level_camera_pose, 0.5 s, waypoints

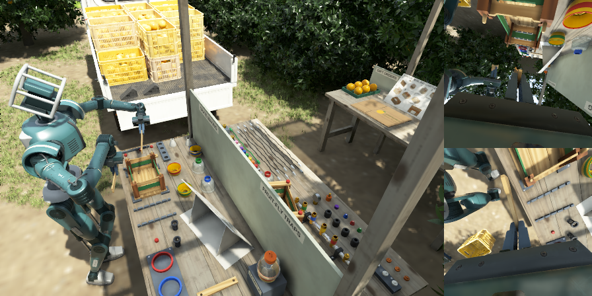R -561 1008 1102, 0 100 -1, 98 1 18, 5. L -514 1027 1504, 19 34 -92, 98 0 20, 5. Base. Camera 1297, 0 61 79, 100 0 0
R360752526500600499598501518005 L371757626519534408598500520005 B500500500

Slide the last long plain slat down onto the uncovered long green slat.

R360752526500600500598501518000 L371757626519534408598500520000 B571453628
